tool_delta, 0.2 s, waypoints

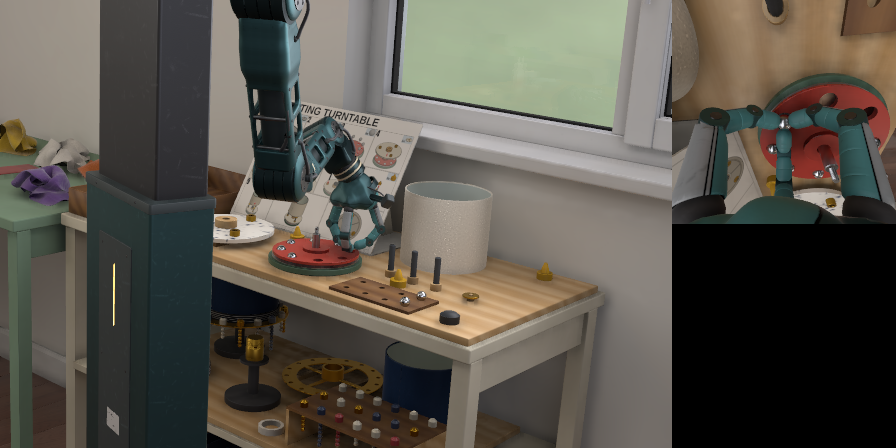R 67 624 2181, 0 100 -1, -97 0 -25, 13, tips 0 -14 136, 13 8 137, -13 8 137. Base. Camera 1449, 1 25 97, 100 -6 0

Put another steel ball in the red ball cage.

R501500503500499500487t500507495i488493490m512493492 B500500500
